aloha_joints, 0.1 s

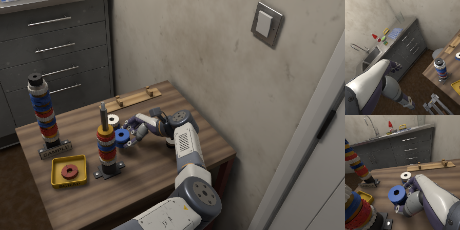R joints 42 47 -37 47 118 -61 -23, 633 -380 50, -8 75 -66, 99 10 0, 28, tips 15 17 124, 15 76 126, 6 44 67, -10 40 60, -21 39 54. L joints 101 11 -70 78 62 -97 60, 625 -8 417, 0 0 -100, -100 0 0, 96, tips 15 12 123, 21 -106 124, 4 -106 125, -13 -107 122, -28 -104 102. Torso joints 650. Base. Camera -76 -297 828, 69 -23 -68, -25 -97 7
[1.764, 0.199, -1.223, 1.354, 1.081, -1.699, 1.045, 1.00, 0.015, 0.012, 0.123, 0.021, -0.106, 0.124, 0.004, -0.106, 0.125, -0.013, -0.107, 0.122, -0.028, -0.104, 0.102, 0.734, 0.818, -0.651, 0.815, 2.067, -1.057, -0.408, 0.30, 0.015, 0.017, 0.124, 0.015, 0.076, 0.126, 0.006, 0.044, 0.067, -0.010, 0.040, 0.060, -0.021, 0.039, 0.054, 0.650, 0.000, 0.000, 0.000]

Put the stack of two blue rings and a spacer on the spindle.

[1.764, 0.200, -1.223, 1.355, 1.081, -1.699, 1.046, 1.00, 0.015, 0.012, 0.123, 0.021, -0.106, 0.124, 0.004, -0.106, 0.125, -0.013, -0.107, 0.122, -0.028, -0.104, 0.102, 0.743, 0.896, -0.644, 0.963, 2.045, -1.054, -0.273, 0.15, 0.017, 0.035, 0.122, 0.017, 0.058, 0.122, 0.006, 0.044, 0.066, -0.010, 0.041, 0.058, -0.021, 0.040, 0.053, 0.650, 0.000, 0.000, 0.000]
